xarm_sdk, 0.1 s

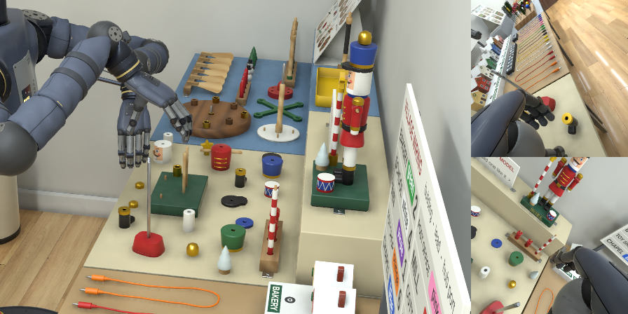R 466 -234 299, 0 0 -100, 100 0 0, 96, tips 15 -12 123, 21 106 124, 4 106 125, -13 107 122, -28 104 102. L 369 -64 150, 0 1 -100, -12 99 1, 39, tips 15 -20 124, 21 -74 125, 4 -74 125, -12 -75 122, -27 -77 109. Base. Camera 668 -1728 953, -2 90 -42, 100 5 5
right.set_servo_cartesian([466.3, -234.3, 299.0, -180.0, 0.0, 90.0])
right.set_gripper_position(850)
right.move_thumb(14.9, -12.0, 123.1)
right.move_index(21.1, 105.6, 124.2)
right.move_middle(3.9, 106.3, 125.3)
right.move_ring(-12.5, 106.7, 121.6)
right.move_little(-28.1, 104.4, 102.2)
left.set_servo_cartesian([369.4, -63.8, 150.4, 179.6, -0.2, -173.0])
left.set_gripper_position(348)
left.move_thumb(15.1, -19.8, 124.4)
left.move_index(20.9, -74.4, 125.4)
left.move_middle(4.1, -73.9, 125.0)
left.move_ring(-12.4, -75.0, 121.7)
left.move_little(-27.5, -76.7, 109.2)
base.move(0.0, 0.0, 0.0)

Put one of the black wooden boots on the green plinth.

right.set_servo_cartesian([466.3, -234.1, 299.0, -180.0, 0.0, 90.0])
left.set_servo_cartesian([370.1, -83.2, 130.3, 179.8, 0.3, -182.5])
left.set_gripper_position(351)
left.move_thumb(15.2, -19.5, 124.5)
left.move_index(20.9, -73.8, 125.6)
left.move_middle(4.1, -73.8, 125.0)
left.move_ring(-12.4, -74.9, 121.7)
left.move_little(-27.4, -76.6, 109.6)
